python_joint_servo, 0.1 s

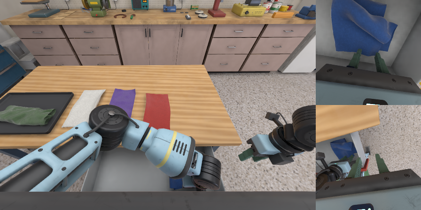R joints 113 84 -103 139 85 -75 56, 311 -316 921, 0 14 -99, 0 -99 -14, 41. L joints 93 -16 -114 90 71 -72 112, 257 -144 756, 0 0 -100, -1 -100 0, 40. Torso joints 445. Base. Head 0 49. Camera 170 0 1355, 66 0 -75, 0 -100 0
right.servo_j([1.969, 1.464, -1.797, 2.433, 1.483, -1.316, 0.970])
right.gripper.move(0.041)
left.servo_j([1.623, -0.275, -1.989, 1.570, 1.237, -1.258, 1.957])
left.gripper.move(0.040)
torso.move(0.445)
base.move(0.000, 0.000, 0.000)
head.move(-0.001, 0.849)

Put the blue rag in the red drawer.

left.servo_j([1.619, -0.275, -1.992, 1.566, 1.234, -1.255, 1.955])
